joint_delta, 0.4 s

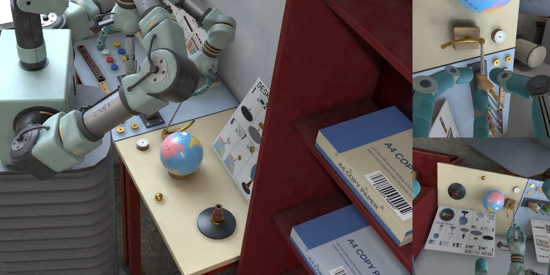R joints 128 9 -65 105 -92 132 152, 252 8 611, 0 0 -100, 0 100 0, 142, tips 0 -82 147, 71 41 147, -71 41 147. L joints 101 48 -123 87 -94 99 -135, 439 334 224, -40 -8 -92, -64 -69 33, 23, tips 0 20 147, 17 -10 146, -17 -10 147. Torso joints 497. Base. Camera 243 -1192 1533, 12 70 -70, 99 -11 7

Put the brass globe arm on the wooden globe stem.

L462505508523492457539500i500500500m499500500 B500500500
